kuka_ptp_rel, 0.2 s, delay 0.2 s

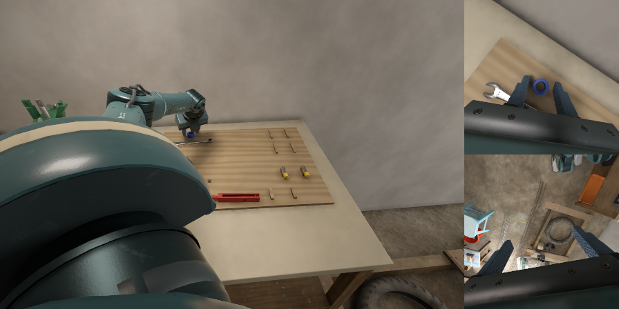R joints -4 119 19 109 122 -93 26, 357 -382 369, 0 0 -100, 0 100 0, 110. L joints 53 71 -76 41 -109 50 61, 387 789 36, 9 49 -87, 98 -17 0, 44. Torso joints 419. Base. Head 54 40. Camera 79 69 556, 45 62 -64, 81 -58 0

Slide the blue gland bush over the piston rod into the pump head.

L: PTP_REL {A1 -0.07, A2 0.04, A3 0.03, A4 -0.01, A5 0.07, A6 -0.06, A7 -0.08}
